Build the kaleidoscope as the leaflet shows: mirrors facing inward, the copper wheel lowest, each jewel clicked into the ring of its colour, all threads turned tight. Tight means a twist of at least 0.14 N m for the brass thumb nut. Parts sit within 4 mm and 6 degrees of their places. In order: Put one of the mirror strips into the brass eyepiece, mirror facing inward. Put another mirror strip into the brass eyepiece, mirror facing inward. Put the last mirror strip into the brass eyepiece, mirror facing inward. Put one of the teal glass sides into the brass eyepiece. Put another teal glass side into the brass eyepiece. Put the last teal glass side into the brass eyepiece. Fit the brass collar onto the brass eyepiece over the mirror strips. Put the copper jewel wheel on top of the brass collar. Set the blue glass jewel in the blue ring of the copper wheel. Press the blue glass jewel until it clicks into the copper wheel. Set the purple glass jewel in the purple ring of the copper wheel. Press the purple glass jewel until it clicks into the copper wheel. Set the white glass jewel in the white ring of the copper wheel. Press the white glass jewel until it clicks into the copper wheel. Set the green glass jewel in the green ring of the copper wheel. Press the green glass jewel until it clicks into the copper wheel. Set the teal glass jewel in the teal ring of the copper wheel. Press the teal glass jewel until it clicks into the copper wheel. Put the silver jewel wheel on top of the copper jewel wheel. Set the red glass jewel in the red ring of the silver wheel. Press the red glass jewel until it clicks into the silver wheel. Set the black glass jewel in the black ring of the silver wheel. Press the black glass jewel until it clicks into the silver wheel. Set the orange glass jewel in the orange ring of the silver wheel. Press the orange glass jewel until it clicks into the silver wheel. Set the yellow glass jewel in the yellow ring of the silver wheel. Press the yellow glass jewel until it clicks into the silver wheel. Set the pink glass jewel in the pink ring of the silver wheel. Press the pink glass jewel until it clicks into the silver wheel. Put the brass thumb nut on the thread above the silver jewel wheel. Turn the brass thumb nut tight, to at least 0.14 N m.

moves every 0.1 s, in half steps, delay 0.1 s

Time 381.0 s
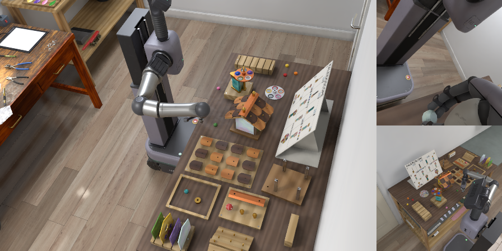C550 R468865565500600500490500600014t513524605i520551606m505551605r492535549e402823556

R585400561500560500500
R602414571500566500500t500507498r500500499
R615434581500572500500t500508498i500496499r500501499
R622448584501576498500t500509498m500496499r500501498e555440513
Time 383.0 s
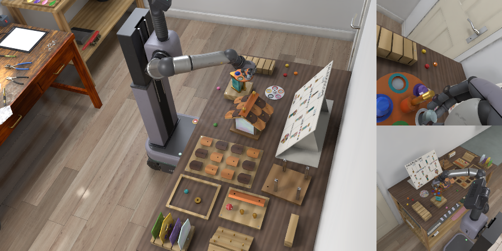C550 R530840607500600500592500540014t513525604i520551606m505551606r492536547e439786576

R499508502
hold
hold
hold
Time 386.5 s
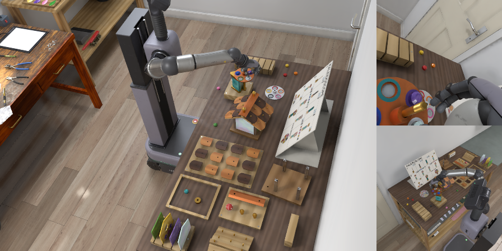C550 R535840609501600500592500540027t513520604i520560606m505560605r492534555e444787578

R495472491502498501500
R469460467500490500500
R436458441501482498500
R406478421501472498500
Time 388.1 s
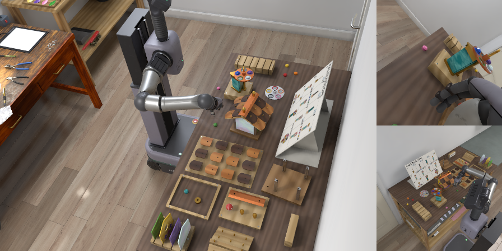C550 R486859564500600500543500590028t512519605i520560606m505560605r492534555e406818556

R492572494500486500500
R496546498500492500500
hold
hold
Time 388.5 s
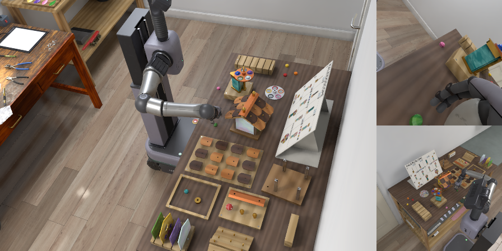C550 R484869563500600500537500593028t512519605i520560606m505560605r492534555e407820556

hold
hold
R501518503
R501538503
R501546503
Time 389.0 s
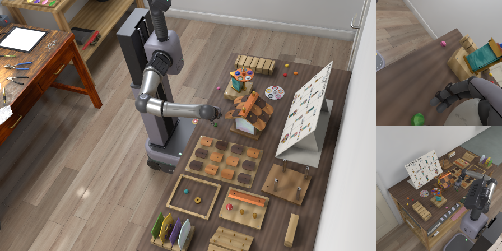C550 R484870563500600500538500593028t512519605i520560606m505560605r492534555e407820556

R501540503
R501524503
hold
R499502502
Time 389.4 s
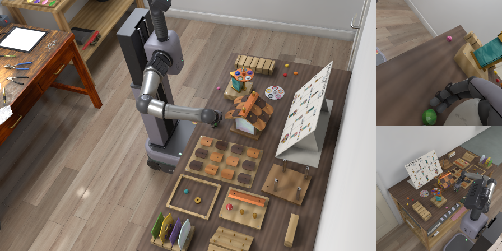C550 R485877563500600500538500593028t512519605i520560606m505560605r492534555e408821556

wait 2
Rt500506500i500494500m500496501
hold
Rt500506500i500493500m500495500
Rt500506500i500493500m500494500
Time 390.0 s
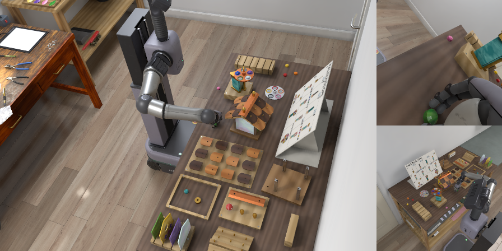C550 R484877563500600500538500593021t512523605i520556606m505557606r492534555e408821556

Rt500506500i500493500m500494500
Rt500501499i500498499m500494499
Rt501506498i499496498m500498498
Rt501511497i499495498m500497498r500500498
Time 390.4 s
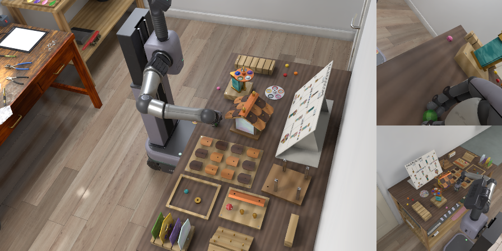C550 R484877563500600500538500593015t512524605i520551606m505552606r492534555e408821556

R501492503t501512497m500498499
R501480503r500500497
R501466503t501510497i499494498
R499458502m500496498r500500498
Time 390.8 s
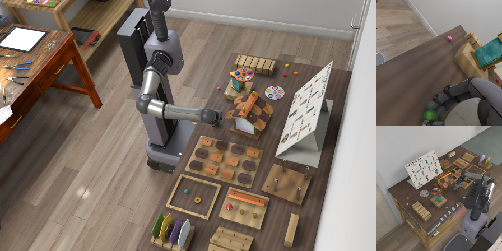C550 R485875563500600500537500593014t512526605i520551606m505553606r492534553e408820556

R499464502
R499478502r500500498
Rr500500498
Rr500500498
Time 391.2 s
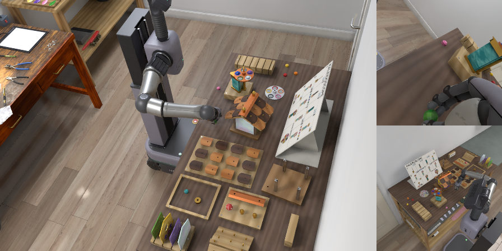C550 R484870563500600500538500593013t512526605i520551606m505553605r492534551e407820556

Rr500500498
hold
R501492503
R501466503498514499500t502510497r500501499
R503436503498530499500
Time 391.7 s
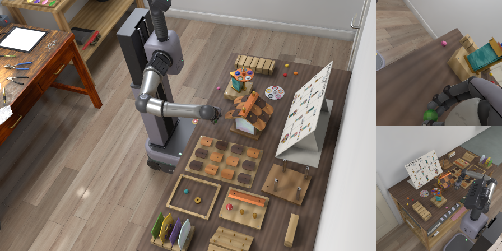C550 R485869563500600500538500593013t512526605i520551606m505553605r492534549e407820556

R508408506500548500500
R514396508500560500500
R523396512500568500500r500501499
R531402518500572500500
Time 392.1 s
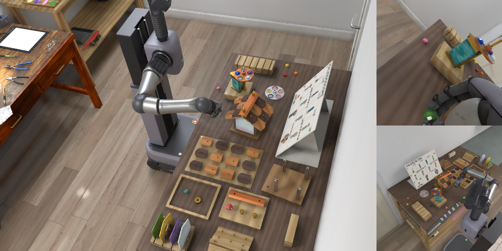C550 R486855564500600500562500579013t512526605i520551606m505553605r492535548e402820557

R542416523501572498500
R552430525501572498500e514468504
R561452529501570498500e524462504
R566468533500568500500e533454506
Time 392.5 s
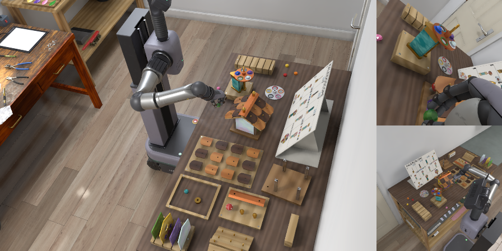C550 R493841567500600499589500546013t512526605i520551606m505553605r492536547e403815557

R567482536501566498500
R566488540501564498500
R558492543501562498500
R552492547501558498500
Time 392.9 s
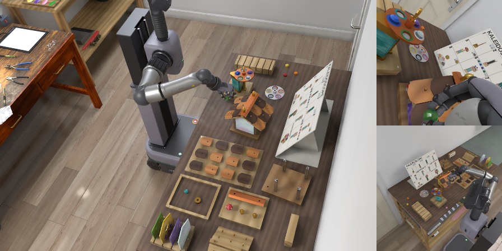C550 R505838573500600499600500509013t512526605i520551606m505553605r492536547e410805559

R547494551501558498500
R543494556501556498500
R538494563500558500500
R533494569500558500500
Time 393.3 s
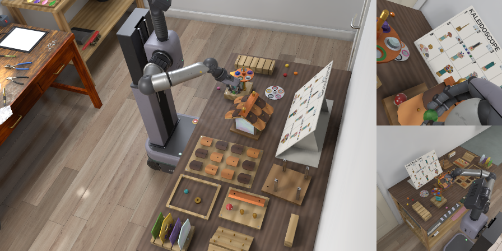C550 R512837580500600500598500480013t512526605i520551606m505553605r492536547e417796563

R527492577501562498500e568430565
R524494585501562498500e570434574
R521496592501560498500e573440582
R519504591501556498500e573448587
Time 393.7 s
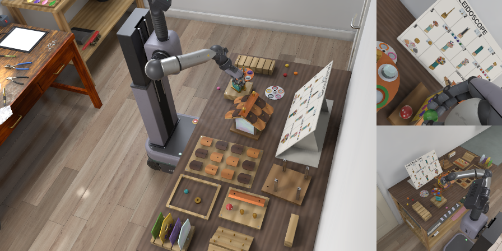C550 R517836594500600500582500443013t512526605i520551606m505553605r492536547e431781578

R515516581501548498500e567464575
R510526561500536500500
R506522536500522500500
hold
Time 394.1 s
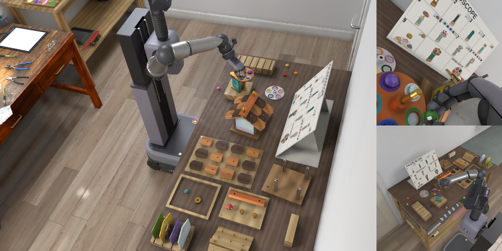C550 R520839607500600499564499424013t512526605i520551606m505553605r492536547e441776589

hold
R499500502
hold
hold
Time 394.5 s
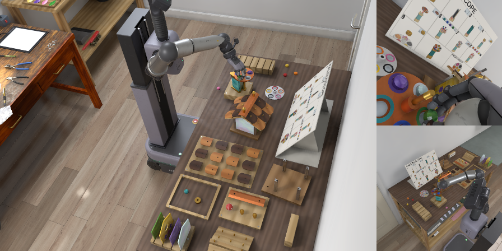C550 R520840608500600500562500422013t512526605i520551606m505553605r492536547e442776589

R501502503
R501504503
R501506503
R500506504
hold
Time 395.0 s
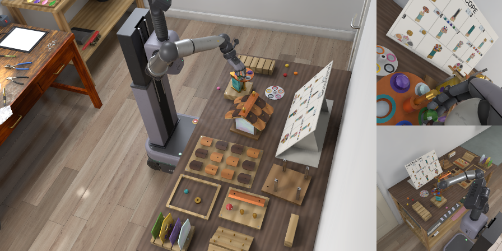C550 R520841608500600500562500422013t512526605i520551606m505553605r492536547e442776589

R499502502
hold
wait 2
R501500503t501508498i499495499m500497499
Rt500503500i500498500m500499500
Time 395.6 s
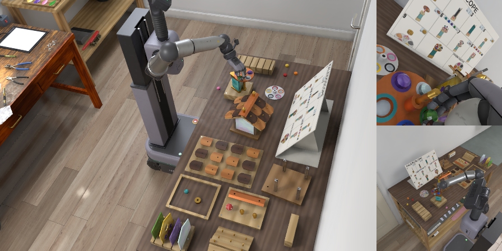C550 R520841608500600500562500422013t512526605i520551606m505553605r492536547e442776590

Rt500499500i500501500m500501500
R499496502t500498500i500502500m500502500
R499488502t500497500i500504500m500503500
R500478500t500496500i500504500m500504500
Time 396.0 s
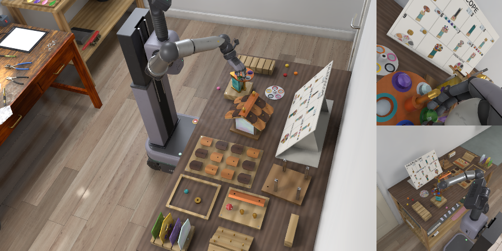C550 R521841608500600500562500422017t512524605i521552606m505554605r492536547e442776590

R506476492t500495500i500507500m500505500r500499504
R512482483500502500500m500503500r500498505
R516492479r500498505
R515500480i499501500r500499505
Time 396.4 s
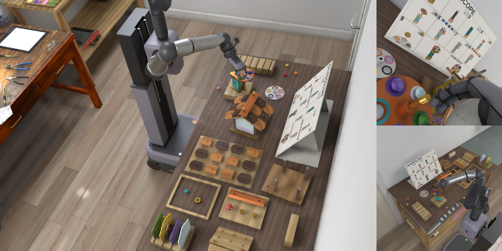C550 R521838607501600500562499422027t512520605i521559606m505559605r492534550e442776589

R510500487
R505500493i500499500
Ri500499500
Ri500500499
